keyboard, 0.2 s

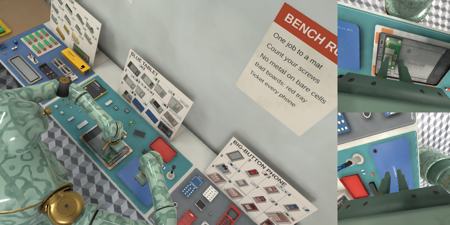R 83 1196 397, 0 100 0, -69 0 -72, 19. L -78 1253 555, 0 100 -1, -72 1 69, 25. Base. Camera 1282, 13 84 53, 99 -15 0

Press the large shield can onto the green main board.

-
